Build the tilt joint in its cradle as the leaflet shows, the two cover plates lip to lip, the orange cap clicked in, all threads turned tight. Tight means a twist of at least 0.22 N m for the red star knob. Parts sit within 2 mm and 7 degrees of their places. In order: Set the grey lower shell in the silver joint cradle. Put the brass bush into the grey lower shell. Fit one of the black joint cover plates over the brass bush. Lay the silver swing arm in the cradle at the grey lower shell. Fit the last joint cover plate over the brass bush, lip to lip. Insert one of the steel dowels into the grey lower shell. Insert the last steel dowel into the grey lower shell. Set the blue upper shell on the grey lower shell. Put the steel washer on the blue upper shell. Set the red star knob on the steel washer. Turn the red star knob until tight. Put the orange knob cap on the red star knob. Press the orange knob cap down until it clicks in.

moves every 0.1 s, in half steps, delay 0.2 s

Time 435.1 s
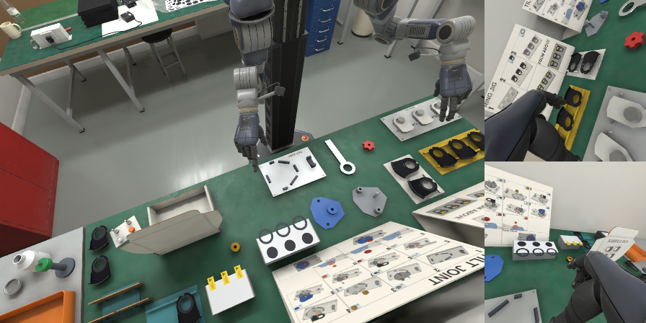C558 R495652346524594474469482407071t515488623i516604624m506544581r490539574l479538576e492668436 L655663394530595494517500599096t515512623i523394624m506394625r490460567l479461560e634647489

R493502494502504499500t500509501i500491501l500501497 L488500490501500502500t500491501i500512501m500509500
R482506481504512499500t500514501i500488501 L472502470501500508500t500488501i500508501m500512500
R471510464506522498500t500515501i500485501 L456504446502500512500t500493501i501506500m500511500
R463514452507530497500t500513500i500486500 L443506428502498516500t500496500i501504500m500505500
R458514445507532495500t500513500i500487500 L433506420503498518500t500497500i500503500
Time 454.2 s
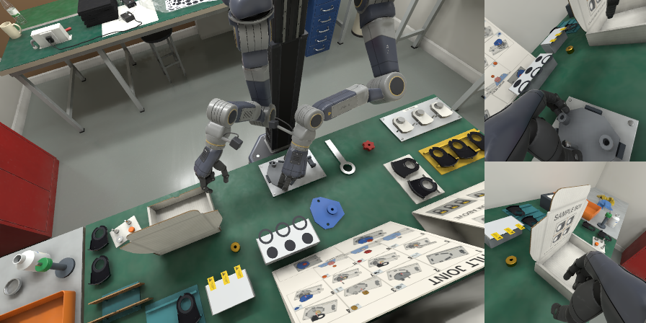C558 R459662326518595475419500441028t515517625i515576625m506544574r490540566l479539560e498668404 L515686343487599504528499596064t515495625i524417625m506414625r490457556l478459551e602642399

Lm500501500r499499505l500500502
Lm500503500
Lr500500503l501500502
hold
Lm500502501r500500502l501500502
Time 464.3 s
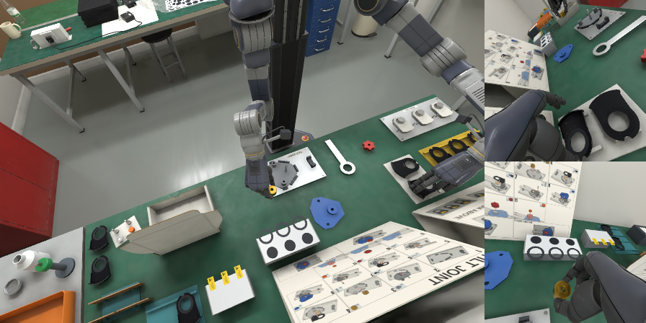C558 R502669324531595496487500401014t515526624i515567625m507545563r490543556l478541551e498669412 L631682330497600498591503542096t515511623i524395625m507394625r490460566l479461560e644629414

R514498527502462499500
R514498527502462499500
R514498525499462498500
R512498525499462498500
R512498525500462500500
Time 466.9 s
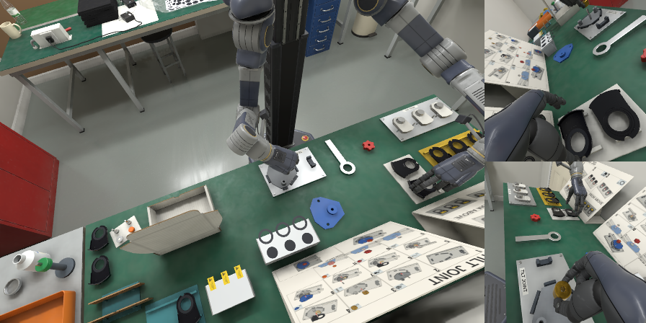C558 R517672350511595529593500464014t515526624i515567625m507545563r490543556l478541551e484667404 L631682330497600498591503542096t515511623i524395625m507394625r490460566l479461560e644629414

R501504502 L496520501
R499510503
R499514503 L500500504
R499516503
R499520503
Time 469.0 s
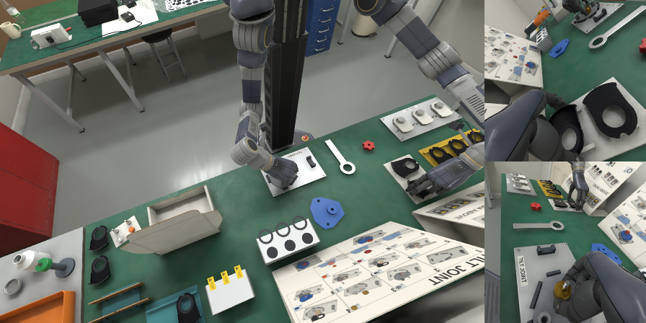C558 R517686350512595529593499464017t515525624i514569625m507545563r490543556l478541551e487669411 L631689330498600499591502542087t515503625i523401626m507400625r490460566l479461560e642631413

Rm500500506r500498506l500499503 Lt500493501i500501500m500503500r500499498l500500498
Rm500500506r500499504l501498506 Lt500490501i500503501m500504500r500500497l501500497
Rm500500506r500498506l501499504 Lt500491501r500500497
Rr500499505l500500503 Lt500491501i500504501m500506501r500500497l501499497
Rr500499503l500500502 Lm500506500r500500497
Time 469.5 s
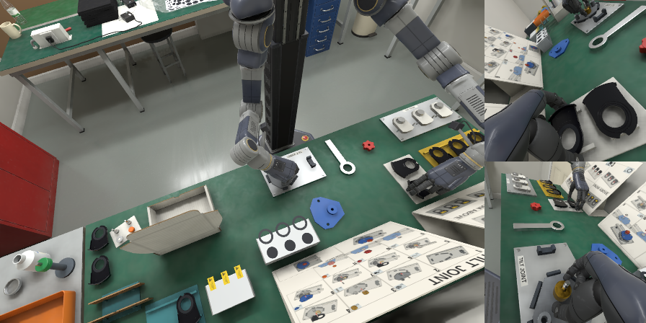C558 R517686350512595529593499464025t515519624i514575625m507544569r490542560l478540555e487669411 L631689330498600499591502542083t515500624i524403626m507402625r490460564l479461558e642631413

Rm499500501r500500502 Lr500500497l500500498
Lr500500497l500500498
Rl501500501
R501494502t500505500i500494500m500500501 L499492503r500499497l500499498
R501472502 L499470503
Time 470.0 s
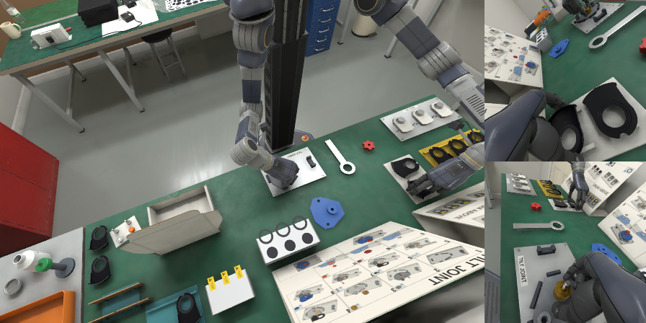C558 R517686350512595529593499464025t515519624i515575626m506544574r490540566l478539559e487669411 L631689330498600499591502542082t515500625i524403626m507403625r490460560l479460554e642631413

R496448501t501505499i501494499m500500499r500500499l500500499 L498446501e518478502
R485432501496502501500t500502500i500496500m500500501r500500501l500499500 L496426501r500499499l500499499
R472426500493504503500t500503500i500495500m500500501r500500501e473490469 L484420504
R444440500487510505500m500500501e458488484 L454434509
R418460497482514509500t500503500i500497500e450490504 L423456516r499499499l500500499
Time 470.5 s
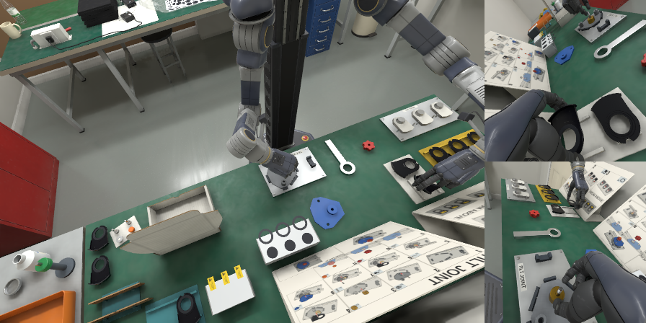C558 R515674349512596527593499463016t515525624i515568625m506544574r490540566l479539559e485668407 L630677330498600499591502542082t515500625i524403626m507403625r490459557l478459552e646627414

R404474496478516510500t500499500l500501500e456494514 L405480519
R400480495477516513500t500504499i500494498m500500499r500500498l500501499e468496517 L398492518
R400484495477516513500t500502500i500499500m500500499r500500499l500501500e472496517 L396498518498500501500
R402484495478516515500t500502500i500497500e469494520 L396498518
R402484495478516515500t500505499i501494499m500500497r500500498l501500498e473494519 L395500521
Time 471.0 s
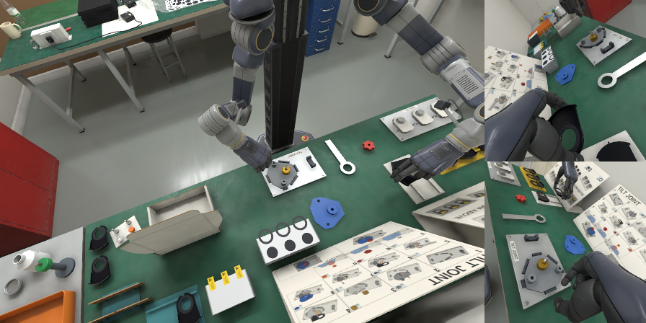C558 R492665347505600507587499450009t515528624i515562625m506544574r490540566l478539559e475666408 L608669334498600499591502542082t515500625i524403626m507403625r490458556l478458551e646630417

R400484495479516517500t500499500i500501500m500500501r500500501l501500500e480494514 L395500521
R400484495479518517500t499499501i499504501r500500501e485496510 L396500520
R404484496479516519500i499505501e488498507 L396498518498500501500
R406486495479516519500e491498504 L396498520
R412490495481516518500 L396498520
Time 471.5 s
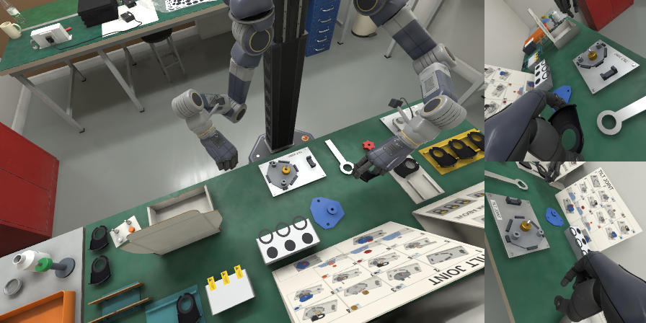C558 R464661345490599487578499437009t515529624i515563625m506543574r490540566l479539559e468664412 L579669339498600498591502542082t515500625i524403626m507403625r490458556l478458551e641634415

R432496496486512514500 L396500520
R452500499491508510500 L396498520498500501500
R479502501 L398498519
R494500502 L398498519e453494462
L398500519498500501500e449490462
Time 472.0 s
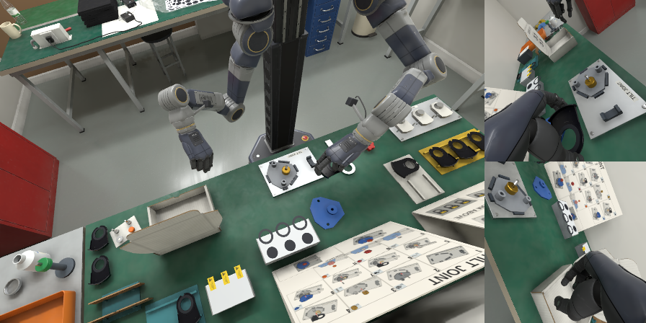C558 R445659343476594476571500430009t515529625i515564625m506544575r490540566l479539559e467664413 L553669343498600497591503542082t515500625i524403626m507403625r490458556l478458551e632635406

L398500519e443492464
R503498503 L401502521e439494468
L409512520e440498476
L428530514e451506489
L453546511499500503500e466516500
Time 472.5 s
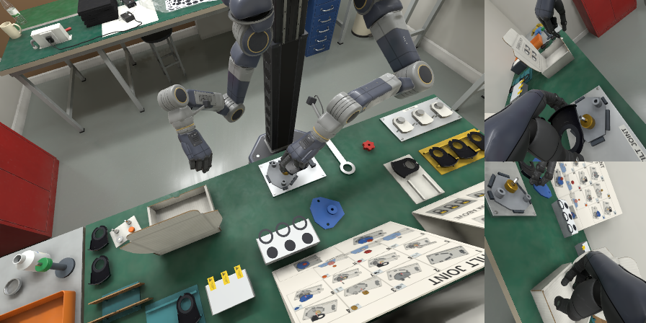C558 R444659343476594476571500429009t515529625i515564625m506544575r490540566l479539559e467664413 L525669348498600497591503542082t515500625i524403626m507403625r490458556l478458551e616633396

L479550506
L495542504498500501500
L501524502
hold
hold
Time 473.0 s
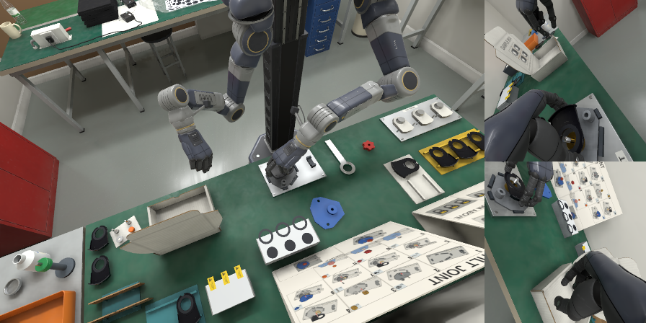C558 R444659343476594476571500429009t515529625i515564625m506544575r490540566l479539559e467664413 L513681350498600496591503542082t515500625i524403626m507403625r490458556l478458551e608637396

hold
hold
L503498503
L505498502
hold
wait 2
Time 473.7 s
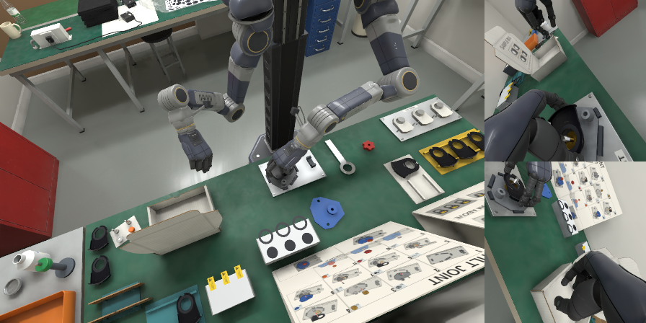C558 R444659343476594476571500429009t515529625i515564625m506544575r490540566l479539559e467664413 L513681350498600496591504542082t515500625i524403626m507403625r490458556l478458551e608637396

L501502504503500501500
L501504504504500500500
L501508502
L501510502
L501512502
L501512502
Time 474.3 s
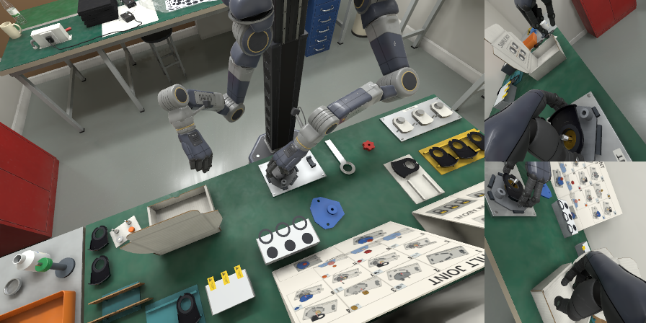C558 R444659343476594476571500429009t515529625i515564625m506544575r490540566l479539559e467664413 L513682350497600498591503542082t515500625i524403626m507403625r490458556l478458551e608637396

L501512504
L501510504
L501506502
L501502502
hold
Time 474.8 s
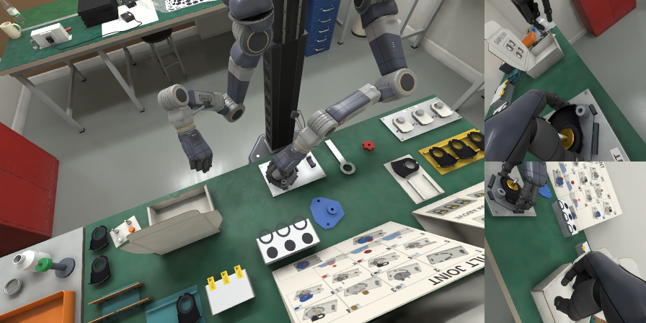C558 R444659343476594476571500429009t515529625i515564625m506544575r490540566l479539559e467664413 L513686350497600498591503542082t515500625i524403626m507403625r490458556l478458551e607639397

hold
Lt500495500i499501500m500503500
Lt500501500i500501500m500501500
Lt500502500i500498500m500499500
Lt500503500i500499501m500497500
Lt500504500i500496500m500496500
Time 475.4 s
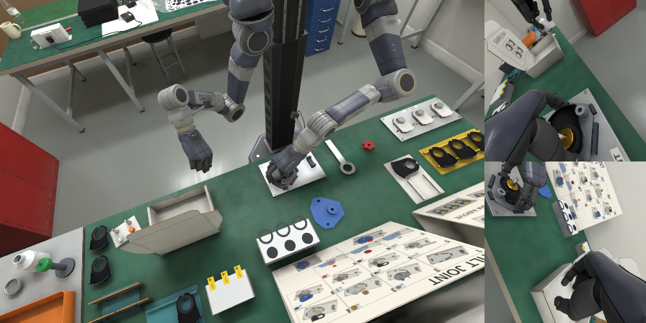C558 R444659343476594476571500429009t515529625i515564625m506544575r490540566l479539559e467664413 L513686350497600498591503542083t515501624i524403626m506402625r490458556l478458551e607639397

Lt500505500i500498500m500496500
Lt500506500i500500499
Lt500507499i500501500
L503492503
L503478503t500508498
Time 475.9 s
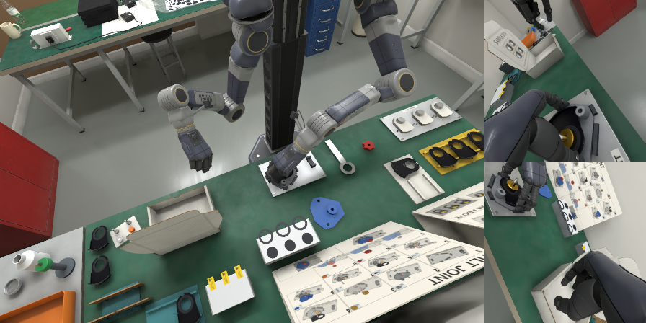C558 R444659343476594476571500429009t515529625i515564625m506544575r490540566l479539559e467664413 L513686350497600498591503542088t515502626i524401626m507397625r490458556l478458551e607639397

L503462501i500499500m500501500r500502502l500501501
L501454502t500501500r500502506l501502505
L499454503i500499500l500501504e503476486
L499462503l501501503
L501476502i500499500r500500502l501502503
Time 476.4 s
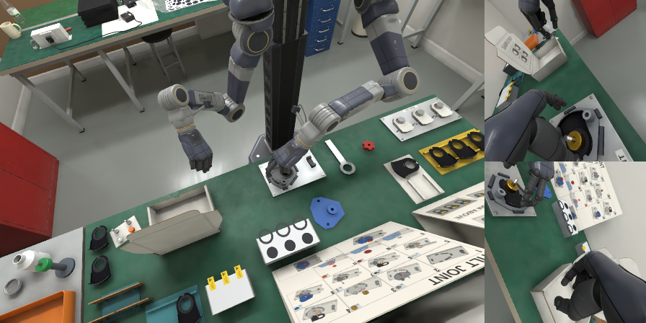C558 R444659343476594476571500429009t515529625i515564625m506544575r490540566l479539559e467664413 L514678350497600498591503542096t515509624i524399626m507398625r490460560l478460554e608637396

L501490504r500500502l501501503
L501496504r500500502
Lr500500502l500500502
Lr500500502
Lm500501500
Lt500501500i497498499m499515499
Lt500502499i494497498m498539486
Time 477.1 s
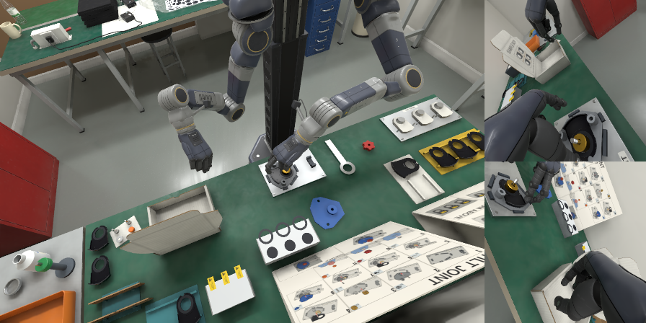C558 R444659343476594476571500429009t515529625i515564625m506544575r490540566l479539559e467664414 L513674350497600498591503542095t515509624i524399626m507398625r490460565l478462559e608634394

Lt500503499i493496498m499551464l501499500
Li495495498m501538454r500500501
Lm501517467
hold
Lm500501495
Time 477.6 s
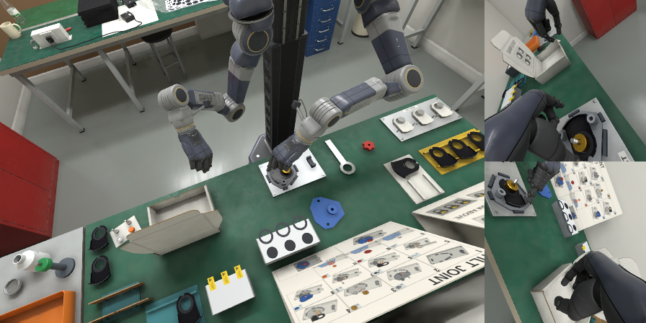C558 R444659343476594476571500429009t515529625i515564625m506544575r490540566l479539559e467664414 L513674350497600498591503542071t515511623i516398625m505452590r490460566l479461559e608634394

hold
L510490505t500487501i499508501
L524476508497500499500t500484501i499512501
L546470515492500497500t500486501i500512501
L573478524489502493500t500488500i500512500
